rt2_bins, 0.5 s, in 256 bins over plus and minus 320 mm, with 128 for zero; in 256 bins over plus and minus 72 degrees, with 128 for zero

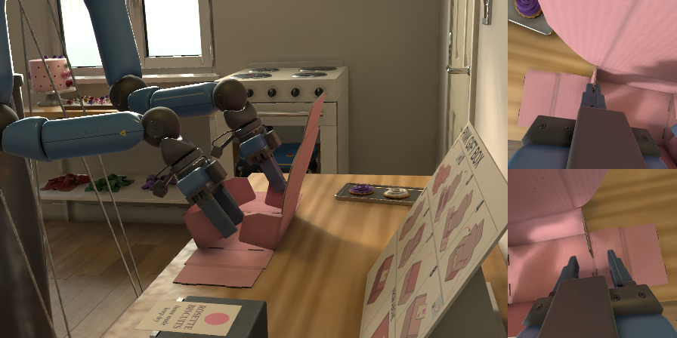R 497 -164 58, 57 1 -82, 1 -100 0, 56. L 541 65 68, 46 0 -89, 1 -100 0, 2. Base. Camera 807 -1195 435, -24 94 -25, 97 24 -4

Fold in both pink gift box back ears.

0 128 128 128 128 128 128 103 123 128 125 129 109 128 247 128 128 128
